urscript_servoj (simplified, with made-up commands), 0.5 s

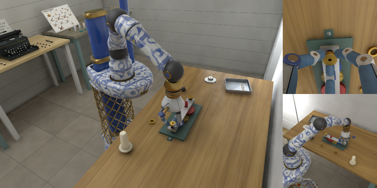R joints 29 43 31 85 -25 59 -159, 583 -77 911, 0 0 -100, -98 22 0, 21, tips 0 -18 145, 16 9 147, -16 10 146. Torso joints 516. Base. Camera 1027 -524 1504, -68 46 -57, 60 79 -8
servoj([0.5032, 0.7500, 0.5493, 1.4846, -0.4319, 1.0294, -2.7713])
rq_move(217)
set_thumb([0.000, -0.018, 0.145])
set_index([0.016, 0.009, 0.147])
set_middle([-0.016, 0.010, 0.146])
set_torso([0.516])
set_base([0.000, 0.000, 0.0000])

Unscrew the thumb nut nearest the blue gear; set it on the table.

servoj([0.6666, 0.8456, 0.8327, 1.4850, -0.6647, 1.1065, -2.7097])
rq_move(206)
set_thumb([0.000, -0.022, 0.145])
set_index([0.019, 0.010, 0.147])
set_middle([-0.019, 0.011, 0.146])
set_torso([0.517])
set_base([0.000, 0.000, 0.0002])
